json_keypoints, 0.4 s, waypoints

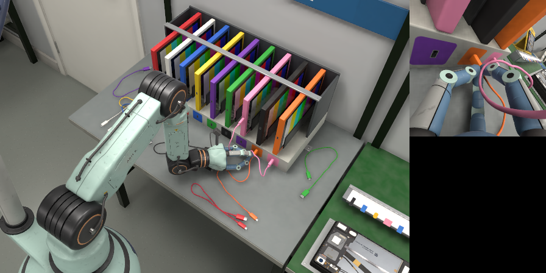R 561 -131 36, 76 -63 -17, -62 -77 14, 0, tips 0 -3 146, 7 8 147, -9 5 148. Base. Camera -185 -526 1205, 48 38 -79, 61 -79 -1
{"arm": {"points": [470.3, -54.7, 56.6, 567.1, -122.8, 34.6, 554.8, -138.3, 37.5], "thumb": [0.0, -2.8, 146.0], "index": [6.5, 7.5, 147.0], "middle": [-8.6, 5.4, 147.8]}, "base": [0.0, 0.0, 0.000]}

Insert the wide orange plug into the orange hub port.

{"arm": {"points": [466.0, -56.4, 56.5, 563.2, -124.0, 34.6, 550.9, -139.6, 37.4], "thumb": [0.0, 2.3, 143.1], "index": [-0.7, -0.4, 142.0], "middle": [2.7, -1.7, 141.4]}, "base": [-0.2, 0.9, 0.000]}
